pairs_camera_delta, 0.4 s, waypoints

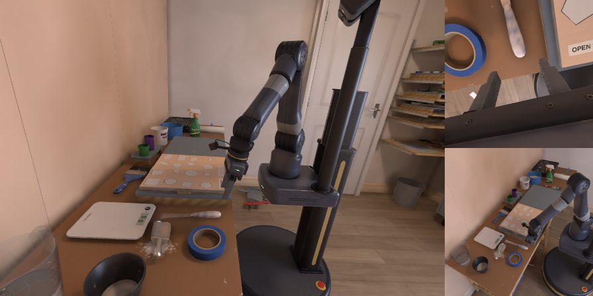R 10 144 699, -29 91 31, -7 -34 94, 60. Base. Camera 484, 7 -94 -34

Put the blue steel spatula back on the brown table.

done
